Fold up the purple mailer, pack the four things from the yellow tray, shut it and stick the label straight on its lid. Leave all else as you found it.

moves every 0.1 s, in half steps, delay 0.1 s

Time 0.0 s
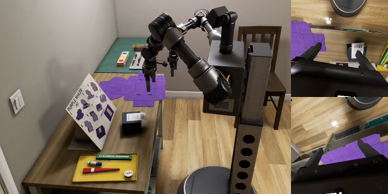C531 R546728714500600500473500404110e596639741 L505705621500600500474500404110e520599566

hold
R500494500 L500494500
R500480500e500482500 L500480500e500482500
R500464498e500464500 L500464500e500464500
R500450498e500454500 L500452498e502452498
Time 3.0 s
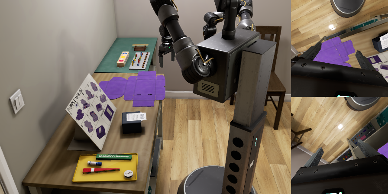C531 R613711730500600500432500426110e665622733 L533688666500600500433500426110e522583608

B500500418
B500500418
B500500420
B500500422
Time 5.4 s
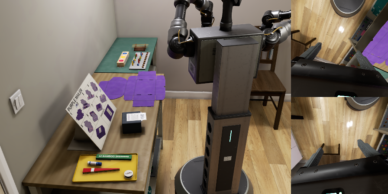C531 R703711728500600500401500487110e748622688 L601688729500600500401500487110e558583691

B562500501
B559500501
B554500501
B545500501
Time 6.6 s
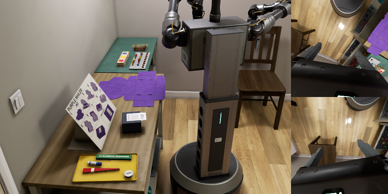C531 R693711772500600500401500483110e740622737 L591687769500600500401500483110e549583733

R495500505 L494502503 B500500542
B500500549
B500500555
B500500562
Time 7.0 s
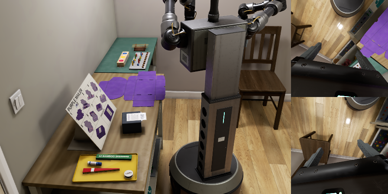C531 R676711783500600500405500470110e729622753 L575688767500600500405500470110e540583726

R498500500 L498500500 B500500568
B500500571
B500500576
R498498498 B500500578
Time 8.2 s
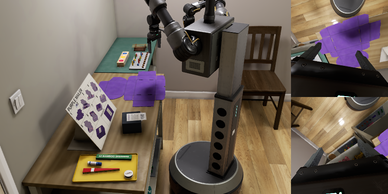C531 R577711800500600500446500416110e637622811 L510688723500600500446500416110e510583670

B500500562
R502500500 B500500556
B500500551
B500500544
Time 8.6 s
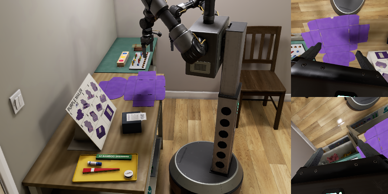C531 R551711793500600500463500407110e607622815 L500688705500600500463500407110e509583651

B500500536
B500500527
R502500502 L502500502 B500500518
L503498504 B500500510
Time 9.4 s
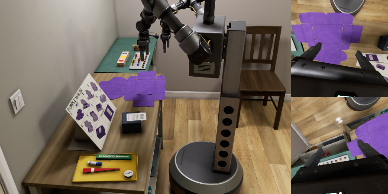C531 R536712787500600500473500404110e586622814 L495688693500600500474500404110e511583639

hold
R495502497500496500460 L498502498500490500460
R491504495500492500460 L497506496502476500460
R487504496502488502460 L493514493502454502460
R485504494502488502460 L490522489503436504460e461528482
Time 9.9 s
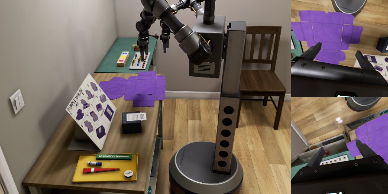C531 R536712786500600500476500403093e585622814 L495688693500600500481500402104e510583638

R478506491502482502460 L486526486505416503460
R470510491502474502460 L483530484505402503460
R466512487502470502460 L481532483505398503460
R464512488505468503465 L483534482505396503460
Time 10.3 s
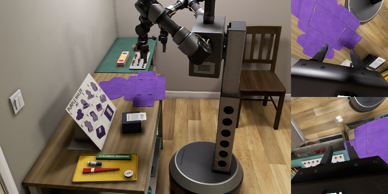C531 R531713785499600502489501401035e580622812 L492693690497600502538503408070e501590635

R457514487505464503500 L483532482505394503460
R453514483505458503500e455512487 L485532482505394503460
R450516482505456503500 L483532482505396505470
R449518482505454505500 L483532482505394505500e480532499
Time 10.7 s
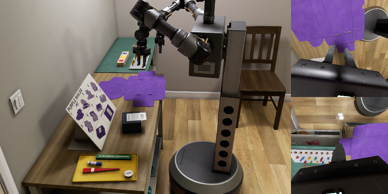C531 R522716782496600504516504401000e571622810 L489700687493600502591507459024e495597632

R447518482505454505500 L485532484505394503500e479532497
R447518482505454503500e457516483 L485532482507396503500e479536495
R446518480505454503500e459526486 L485532482509396503500e476540488
R446518480505454505500 L483530482511396502500e475538486
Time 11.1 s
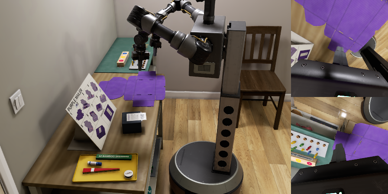C531 R511720778492600505547509412000e561625806 L485707683490600499594510534000e490605632

R446518480505454505500 L483532484512396502500
R446516480505454505500 L485532484515396504500
R446516480505452503500 L485532484517394503500
R448516480505454503500 L484532486517398503500
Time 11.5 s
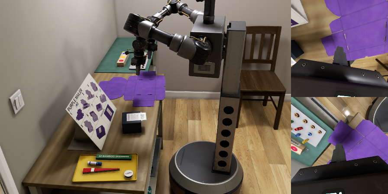C531 R500724774487599505574513434000e553628802 L482714680489599500544505590000e484614627

R449518482505456505500 L483532484517396503500e482538479
R451516484505458505500 L483532484517396503500e485536480
R457514485505462503500 L483530484517398503500e484540478
R461512484505464503500 L483532484517396503500e485542480
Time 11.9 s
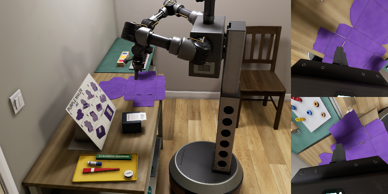C531 R489728770483598504591517461000e546630797 L478721677486599503471493595000e480622622

R465512485505468503500 L483532482517396503500e490536487
R468510487503472504500 L485532484517398503500e493528491
R476508492502480502500e489518494 L488528486514410502500e495524493
R485504494502486502500e494518499 L488522488512424502500e494526491
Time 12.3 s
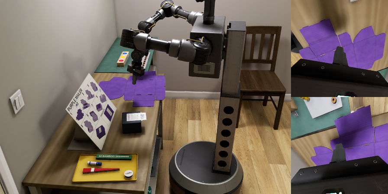C531 R481730767481598502597520484000e540632793 L475728673481598503414483548000e478630620

R489504496500488502500 L490516489511444502500e497520496
R489504496500490502500 L495510495506466501500e497512494
R493502497 L500504498502484500500e500504502
R496500499500498500500
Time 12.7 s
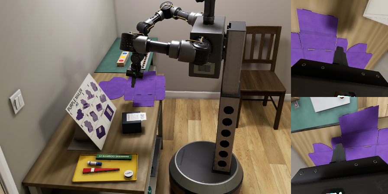C531 R478732766480598501598521494000e539635792 L473732671480598501402479508000e477634618

R500500500
L500498500
hold
hold
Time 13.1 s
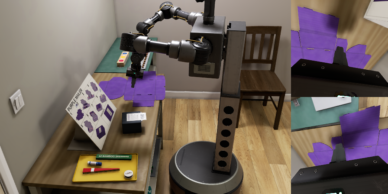C531 R478732766480598501598520495000e539635792 L472732671480598501402480505000e477634619

hold
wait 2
R494510503506500497500 L495510495496500499500
R487524506513500494500 L486526490487500496500
R474548512527502490500 L473550486474498492500
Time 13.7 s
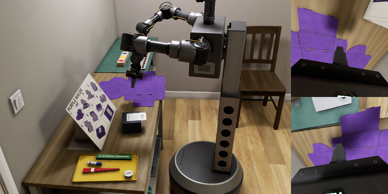C531 R477733767481598503598519495000e538635791 L472733671480598499402480506000e477635619

R465568520536502484500e423554413 L463568482464496488500
R463574520538502484500e423570401 L462574480461496486500
R466570518534502484500e438574401 L467568483466498489500
R479556509523502490500e462566427 L482554489477500494500
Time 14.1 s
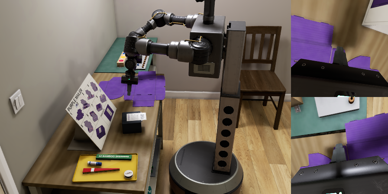C531 R470746770491596527599510497000e524645775 L464747667489596474401491507000e481644633

R492542503514502496500 L493542495488500498500
R498530500 L496530501
R504532497 L502530502
R500516498 L498514500
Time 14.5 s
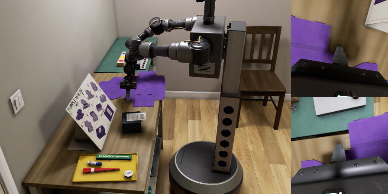C531 R468755771495594535600506497000e518656764 L463755666491594466401494508000e486655644

hold
hold
R498506500 L498504500
R498508500 L498506500
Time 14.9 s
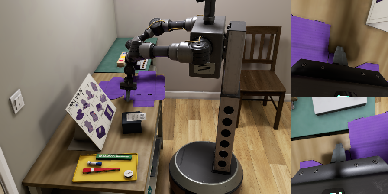C531 R468756771495594535600507497000e518657763 L463756666491594466401493508000e487656644

L498508500
hold
hold
R499506492 L499504508
R498504486 L501502516
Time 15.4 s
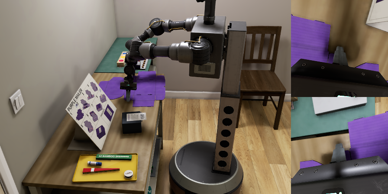C531 R468756771495593535600507497000e518657763 L463756666491594466401493508000e487656644

R499502480 L501500520
R499502480 L501500516
R499502482 L495500505
R498502476496502501500 L488500498502504500500
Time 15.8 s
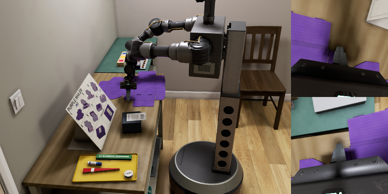C531 R468756770495593536600507497000e518657762 L463756668491593465401493508000e488657647

R498502464496506501500 L476500488502508500500
R497502456496510499500 L464500479502510500500
R496502448496512499500 L457500474504512499500
R497502444496512501500 L453500471504514499500
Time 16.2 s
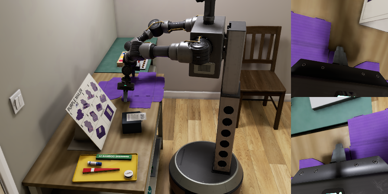C531 R468756765497593537599506491000e517658759 L457756664490593466401494513000e487657645

R499502443496512501500 L453500471502514500500
R500502447496512501500 L460500476502514500500
R499502456496510501500 L469500483502512500500
R498502464496506501500 L478500491504508499500
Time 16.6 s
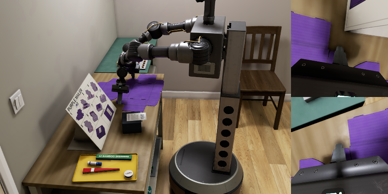C531 R468756756500593537598507482000e514660752 L448756657487593467403494522000e484656640

L490500500
R497498482 L497496505
R496490486 L502488510
R496478486 L502478512
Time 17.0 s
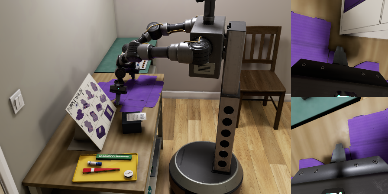C531 R468756754501593537598507480000e514660750 L445756655486593467403494524000e483656637

R498470486 L504470514
R497468484 L504468515
R497476484496500501500 L504476514
R496484488 L504486512
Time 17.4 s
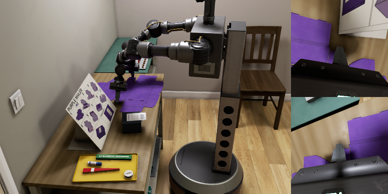C531 R468750753501593537598507480000e513657751 L446750656486593467403494524000e483651637

R496494490 L504494510
R499500496494500501500 L501500504504502499500
R504512512484500503500 L498512488516502497500
R506524527473500506500 L494524473527500494500
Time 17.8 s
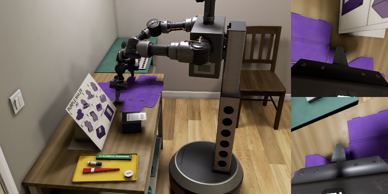C531 R468749752500594534598507480000e513655752 L446749657486594470403493525000e482650636

R507534529467500507500 L493534469533498493500
R504536514467500507500 L498536486533500493500
R499526496469500507500 L503526506531500493500
R495512483471500507500 L503512518527500494500
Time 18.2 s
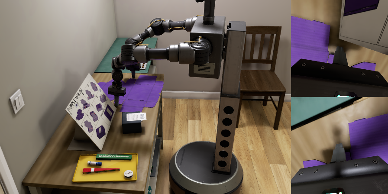C531 R469756757496599512597507478000e520658767 L445756653491599491403493523000e476651617

R495504479483500505500 L505504521517500495500
R497502480 L505500519
R497496484 L504494514
R497486482e495486495 L504486514
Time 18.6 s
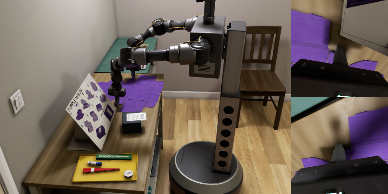C531 R468757754493600503597507477000e523660772 L445757656493600501403493522000e475653611

R495472479e493476495 L505472519
R493462471 L506462527
R491458459496498501500 L510456539
R488460447 L512458551
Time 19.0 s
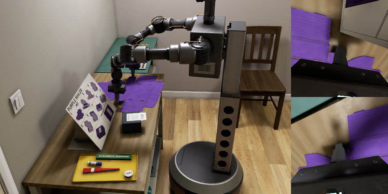C531 R468751752493600504597507477000e522656771 L446751657493600500403493522000e475649611

R485466433 L514466565
R485476430 L515478567
R483488430 L513488569
R483496430 L515494568
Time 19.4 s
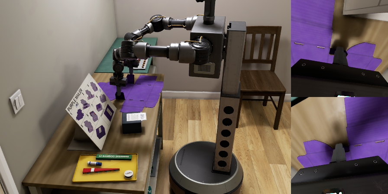C531 R465744740493600502597507478000e519651767 L449744669494600501403493522000e476645618

R488510435 L516510564
R489524445 L515524556
R491538459 L511538541
R493544471 L505542530
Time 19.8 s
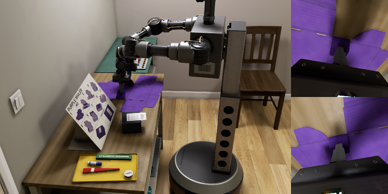C531 R462747727493600502597507478000e515654756 L452747682494600501403494522000e480648631

R495538483 L503538516
R498530490 L501530508
R500518498 L500520502
R500512500 L502514500
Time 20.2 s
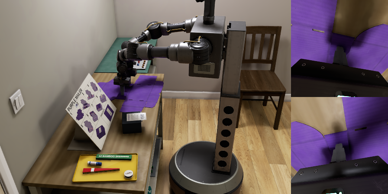C531 R461754724493600502597507478000e514659750 L452754685494600502403494522000e483655637

R500508502
L500502498
R501492506 L499490496
R502472510 L498470490
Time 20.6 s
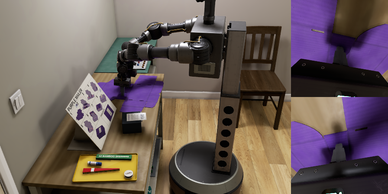C531 R461755724493600501597507478000e514660750 L452755685494600502403493522000e483656637

R503440520e502452528 L495438479
R511416531 L495418466
R524414549502500500500 L499416445498500500500e478426439
R544434560504500499500 L515436427496500501500
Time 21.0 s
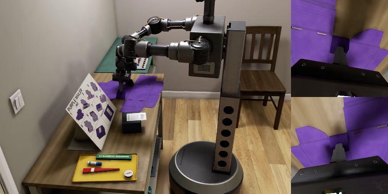C531 R463742729493600502597507478000e515652756 L451742680493600502403493522000e480647630

R580468554512500496500 L552468419488500500500
R615498534517500491500e524450547 L591498421482500501500e493470459
R633512523519500491500e519454531 L611512420478500501500
R641514522521500491500e513462520 L617514419478500501500
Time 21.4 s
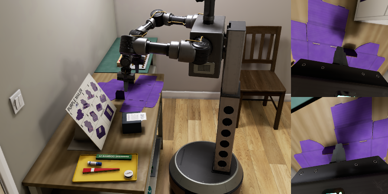C531 R481736739496599511597506478000e521643770 L464736663492599492403494523000e477637617

R639522520521502491500e505488507 L615522423478500500500
R631532520521502491500e494494487 L610532428476498500500e502516528
R618550516520502489500e481514469 L601552435475498498500e507534545
R599562513518502487500e476536461 L585562448477498498500e510554549
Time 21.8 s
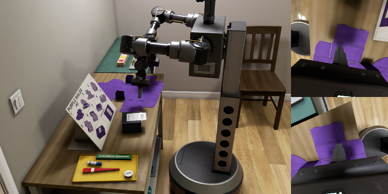C531 R509742743502597525598504478000e522638772 L488741647491597477403496523000e477638617

R566562506513502490500e481554467 L557562467484498499500
R536552500509500494500 L532552483489500498500
R516542497 L514542496496500499500
R504532497 L506532499
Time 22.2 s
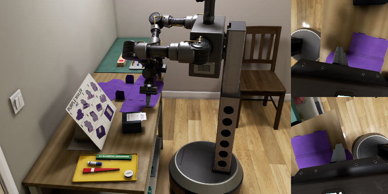C531 R522753744507594534597500478000e518647765 L498753641492594467403500523000e478649625

R500518498 L502520502
hold
hold
R501502492 L501502508
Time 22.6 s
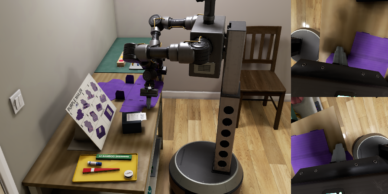C531 R522756743507594534597501478000e518651764 L498757641492594467403500522000e479652626

R499502484 L504502514
R499502478 L505502517
R497502482 L504502515
R496502488 L502500512
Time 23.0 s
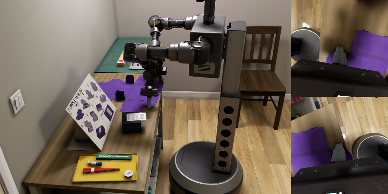C531 R522756741508593535597500478000e517651762 L499756643492594466403500522000e479653628

R496498490 L502498512
R496490488 L502488512
R496478488 L502476512
R498470486 L504470514e502462510
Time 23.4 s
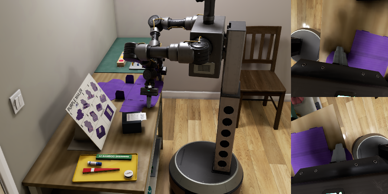C531 R521755741508593535597500478000e517651761 L499755643492593465403500522000e479652629

R497470484 L504470515
R498476486 L504476515
R496484488 L504486512
R496492490 L502492510
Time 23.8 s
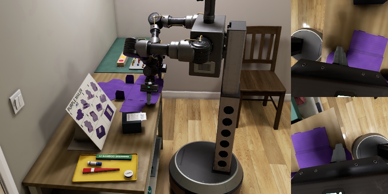C531 R521750740508593535597500478000e516646761 L499750644492593465403500522000e480646630

R499500494494500501500 L501498504506500499500
R502512512484500503500 L498510488515500496500
R506524527473500506500 L494524473527500494500
R506534527467500507500 L494534473533500493500
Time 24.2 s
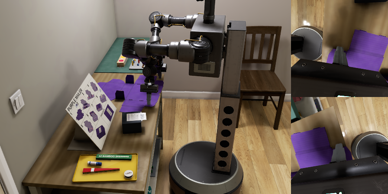C531 R521751742507596528597500478000e518646765 L499751643494596472403500523000e478645626

R504538514465500508500e576538605 L497538484533500493500
R499526494469500507500e568542586 L503528504531500493500
R497512482473500506500e554532558 L503512518527500494500
R495504479483500505500e524510526 L503502522517500495500
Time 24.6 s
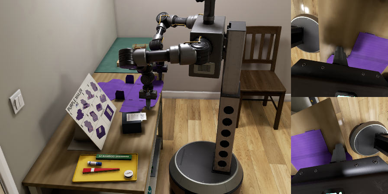C531 R522757743502600506597500478000e533652786 L498757641499600495403500523000e475651604

R495500481e502504502 L505500519
R497494484e493498493 L504494514
R496486485 L502486514
R495474481 L505472521
